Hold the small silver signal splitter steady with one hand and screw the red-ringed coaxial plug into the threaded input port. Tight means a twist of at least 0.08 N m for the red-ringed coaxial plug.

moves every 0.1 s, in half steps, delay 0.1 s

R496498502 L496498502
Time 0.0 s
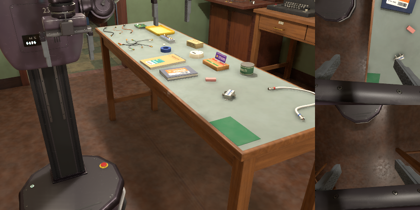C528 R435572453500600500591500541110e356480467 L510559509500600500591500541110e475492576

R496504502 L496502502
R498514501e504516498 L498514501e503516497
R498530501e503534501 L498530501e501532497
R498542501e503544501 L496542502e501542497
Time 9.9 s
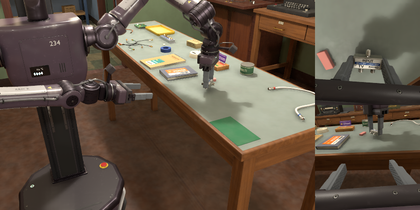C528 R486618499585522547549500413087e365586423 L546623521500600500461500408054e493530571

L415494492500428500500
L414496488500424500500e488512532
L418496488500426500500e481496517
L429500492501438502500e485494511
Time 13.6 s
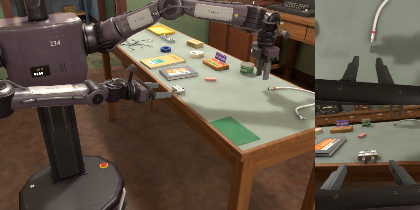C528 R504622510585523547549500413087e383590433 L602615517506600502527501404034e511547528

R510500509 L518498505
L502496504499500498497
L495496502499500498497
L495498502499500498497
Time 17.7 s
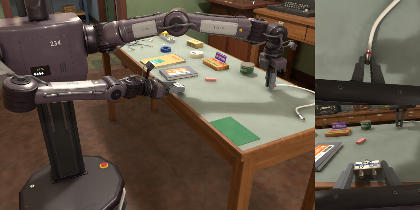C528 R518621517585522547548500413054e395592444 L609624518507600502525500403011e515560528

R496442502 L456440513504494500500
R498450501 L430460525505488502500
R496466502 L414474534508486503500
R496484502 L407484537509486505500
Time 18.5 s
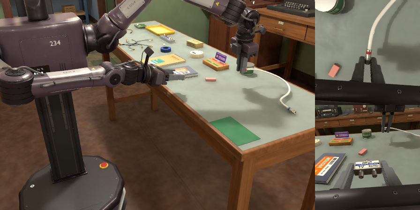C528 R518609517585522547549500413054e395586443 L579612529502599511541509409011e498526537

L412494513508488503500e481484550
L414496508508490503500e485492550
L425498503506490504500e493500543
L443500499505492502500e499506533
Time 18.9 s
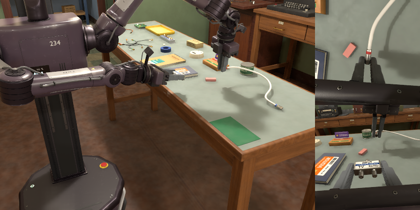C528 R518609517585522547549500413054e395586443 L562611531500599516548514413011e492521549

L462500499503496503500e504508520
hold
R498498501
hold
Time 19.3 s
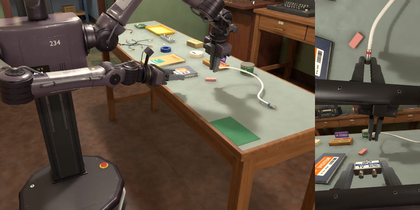C528 R518609517585522547549500413054e395586443 L554612531497598518551517415011e491521555

hold
hold
hold
R496496502 L500498500
hold
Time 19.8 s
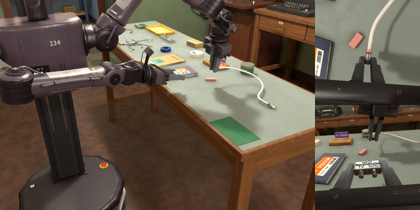C528 R518609517585522547549500413054e395586443 L554612531497598518551517415011e491521555

hold
hold
L479496498505500502500
L458496495513500505500
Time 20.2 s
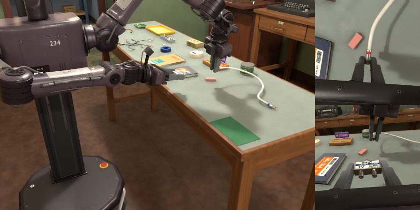C528 R518609517585522547549500413054e395585443 L555612531497598518551517415011e491521554

L436496489522500510500
L419498486526500515500
L418498484524502514500
L427498484518502512500
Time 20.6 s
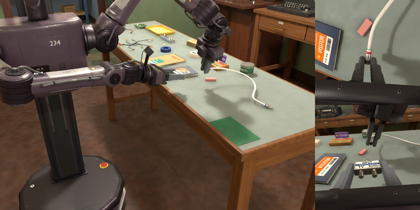C528 R518609517585522547549500413054e395585443 L542611528490594532549533419011e490518547

L441498485512500508500
L453498484
L465498485
L472498486500500500500
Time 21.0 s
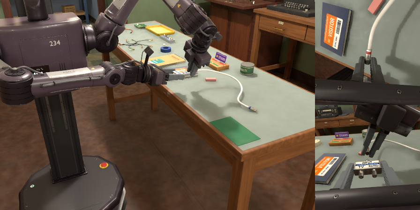C528 R518609517585522547549500413054e395585443 L529611524485590541546543422011e488517543

L482498493
hold
hold
L498498501
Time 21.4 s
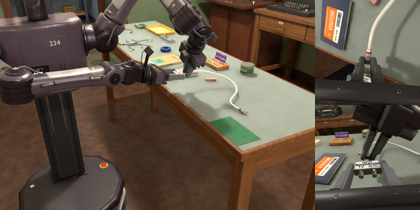C528 R518609517585522547549500413054e395585443 L526611522485590541546543422011e487516544

hold
L495496498
L489496496
L488496497
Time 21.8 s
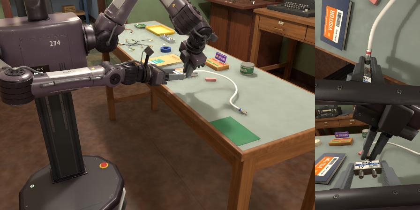C528 R518609517585522547549500413054e395585443 L526611522485590541546543422011e487516543

L489498496
L489498496
L490498498
L490498498
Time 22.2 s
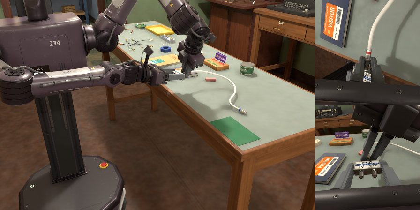C528 R518609517585522547549500413054e395585443 L524611521485590541546543422011e487516544

L490498498
hold
hold
hold
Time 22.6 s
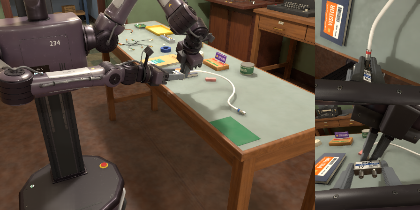C528 R517609517585522547548500413054e395585443 L523611521485590541546543422011e487516544

hold
L496498500489500494500
L497498499474500485500
L496498502461500480500e475514621
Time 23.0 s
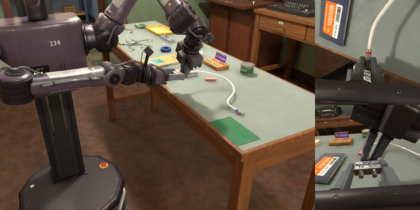C528 R518609517585522547549500413054e395585443 L523611520487591539547540421011e487516547

L496498502454500477500
L497498499451500474500
L499498498451500474500e447554631
L499498498452500476500
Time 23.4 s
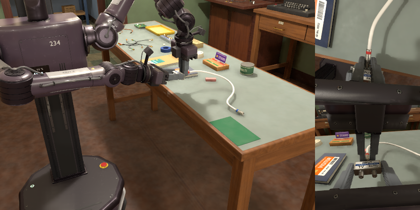C528 R517609518585522548549500413054e395586443 L523611520505600507551504414011e479523577

L497496499454500475500
R498498501500502500500 L497496499459500477500e441590594
L497496499466502482500e463604578
L497498499469502485500e476622563
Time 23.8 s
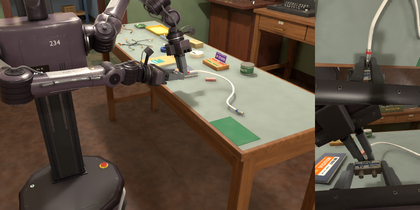C528 R517609517585522548549500413054e395585443 L523611520524593473548465420011e464539601

L498498501472500486500e485640550
L498496501475500487500e491646535
L498496501479500487500e500648515
L498498501485500491500e503618501
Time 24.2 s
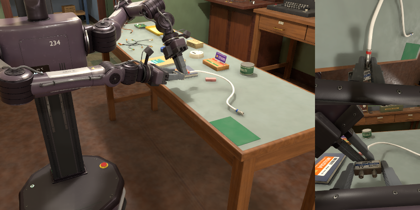C528 R517609518585523547548500413054e395585443 L523611520533582454542443429011e459568612

R499498498 L500498500
L501496502
hold
hold
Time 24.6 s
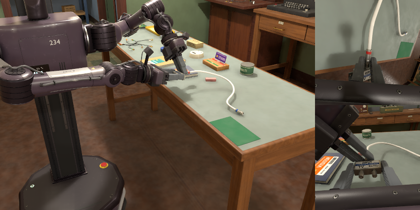C528 R518609518585522547549498413054e395585443 L523611520535579449541438433011e460582612

L501498502497500497515
L501498502497500497511
hold
L498496501498498496500
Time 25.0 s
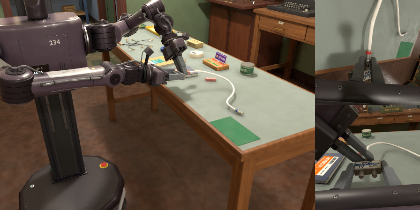C528 R518609518585522547548499413054e395585443 L523611520535578449541438433011e460583612

hold
L498498501499506507500
L498500501497518523500
L497500499496528539500e545452489
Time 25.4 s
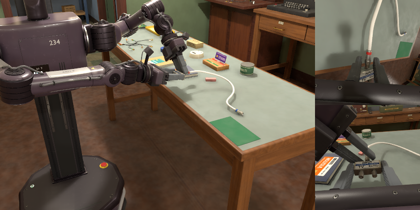C528 R517609517585523547548500412054e395585443 L523611520533578448541438433022e460582612

L497502497497536552500e561412479
L495502498501536561500e586402457
L494500501508532567500
L494500501513522558500
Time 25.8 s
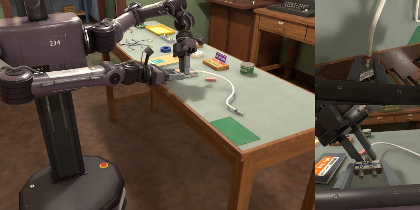C528 R518609518585523547548500412054e395585443 L523612520489582443544453424022e474567607

L495500498513510540500e569446434
L494498501515504528500
L493498503517504523500
L495500502516504521500
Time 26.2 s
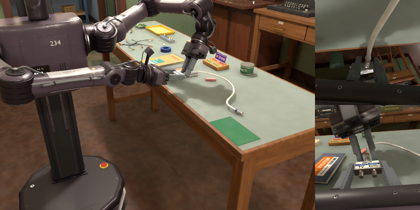C528 R518609517585523547548500412054e395585443 L523612519458577453547474416022e490554593

L495500502517502523500
L495500502522500521500
L495500502527500516500
L495498504529500516500
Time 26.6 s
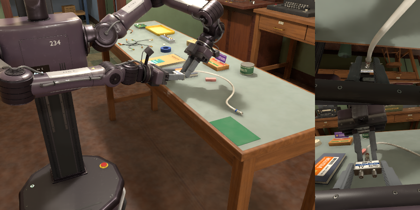C528 R518609517585523547548500412054e395585443 L522612520442574465549497413022e496540578

L495498504529500516500e511440372
L495500502529500516500
L495500502528500514500e500468368
L496500502525500513500
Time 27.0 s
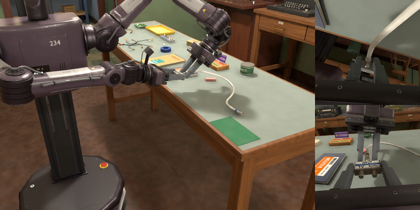C528 R518609517585523547548500412054e395585443 L522612520433572482547522415022e498528552

L495500504525500513500e494496398
L495500504525500513500e494504417
L495498504524500514500e496504447
L497496503524500514500e495496485
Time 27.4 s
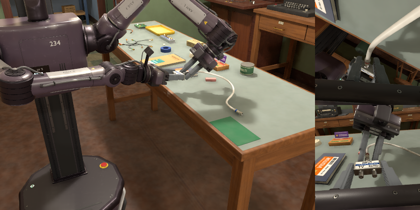C528 R518609517585523547548500412054e395586443 L522612520426567496544543421022e497525530

L497496503525500513500e499496507
L495496504536500517500e508512488
L495496504548500524485e522536455
L496496502539500520500
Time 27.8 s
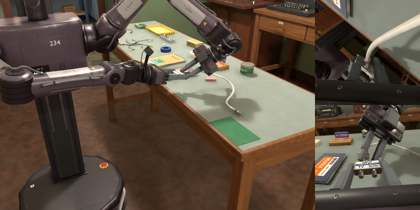C528 R517609518585523547548500412054e395585443 L521612521418557510537564433022e496525527

hold
hold
hold
hold
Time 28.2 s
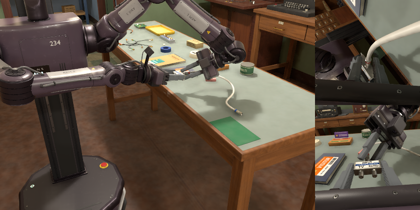C528 R518609517585523547548500412054e395585443 L521611521414547519530578445014e498529521

hold
L500500500483500492500e501488541
L497502499462500480500
L498500501442500469490
